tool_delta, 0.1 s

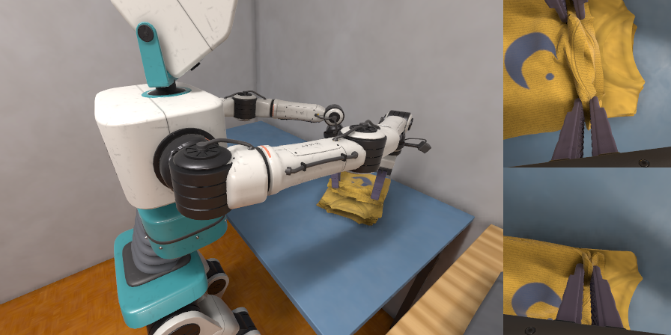R 411 484 631, 0 100 0, -56 0 -83, 10. L 299 485 706, 14 98 -10, -57 0 -82, 9. Base. Camera 555, -2 50 87, 100 4 0

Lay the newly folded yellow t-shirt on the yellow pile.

R501501503500500500540 L499500503500500500540 B500500500
